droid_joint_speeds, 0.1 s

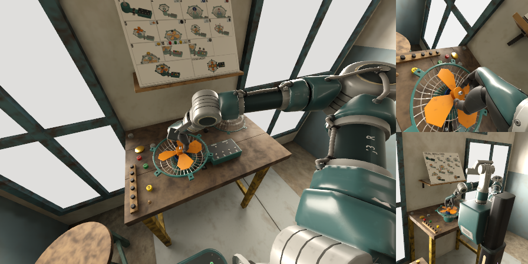R joints 119 55 -116 128 79 -53 48, 411 -84 128, -2 0 -100, 86 51 -1, 16, tips 16 25 124, 16 68 126, 6 45 62, -10 43 55, -22 42 50. Torso joints 562. Base. Head -21 43. Camera 69 -33 498, 71 -26 -66, -36 -93 -2

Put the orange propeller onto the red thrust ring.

[0.01, 0.00, 0.01, -0.01, 0.03, -0.01, -0.02, 0.97, -0.010, -0.090, 0.020, -0.010, 0.080, 0.020, 0.000, 0.000, 0.000, 0.000, 0.000, 0.000, 0.000, 0.000, 0.000, 0.000, 0.000, 0.000, 0.00, 0.00, 0.00]
